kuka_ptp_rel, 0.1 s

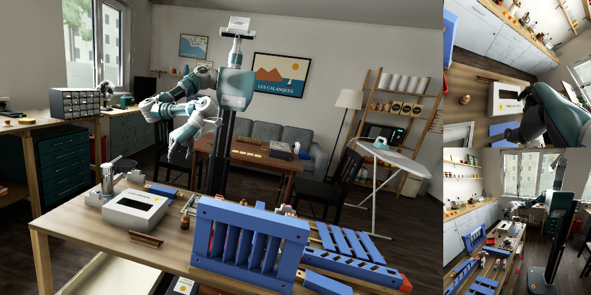R joints 49 39 -58 112 24 -115 91, 514 -181 241, -8 -8 -99, 70 -71 0, 43, tips 15 7 124, 15 87 125, 6 43 74, -10 40 66, -22 39 59. Torso joints 898. Base. Camera 1298 -55 546, -96 4 -29, -1 99 14

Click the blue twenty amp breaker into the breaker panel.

PTP_REL {A1 1.58, A2 1.68, A3 -0.94, A4 -2.30, A5 2.30, A6 0.08, A7 1.64}
GRIP(43.1)
